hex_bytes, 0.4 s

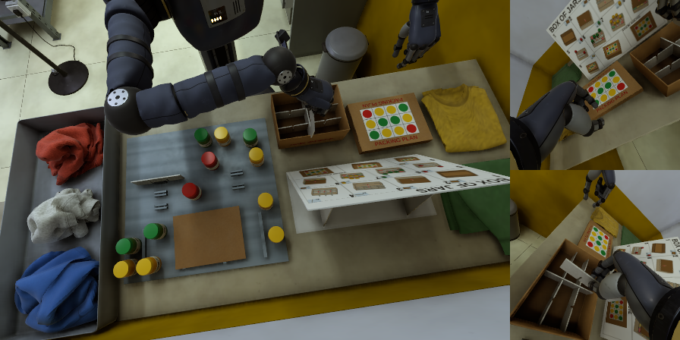R 128 593 355, 0 100 0, 100 0 6, 0, tips 16 42 123, 21 56 124, 4 55 123, -10 40 66, -22 39 59. L 383 580 496, 0 100 0, -16 0 99, 13, tips 15 -27 124, 15 -66 125, 7 -44 74, -10 -40 66, -22 -39 59. Base. Camera 733, -5 96 28, 100 6 0

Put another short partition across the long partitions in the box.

904AA688C8078085FDFFF800800800800800800800800800800800800800800800800800800800800800DDD800800800800800800800800800800800800800800800800800800
